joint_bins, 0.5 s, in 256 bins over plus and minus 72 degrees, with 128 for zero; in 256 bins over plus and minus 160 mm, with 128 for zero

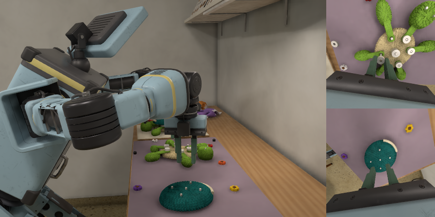R joints 134 62 -92 113 -82 96 -21, 471 -310 138, 0 0 -100, 95 -30 0, 30. L joints 127 31 -91 107 94 -90 -116, 482 106 86, 0 0 -100, -20 -98 0, 20. Torso joints 321. Base. Camera 353 -1102 440, 7 98 -19, 100 -8 -3

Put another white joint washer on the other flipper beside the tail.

128 128 128 128 128 128 128 69 123 127 126 127 123 131 128 1 128 128 128 128
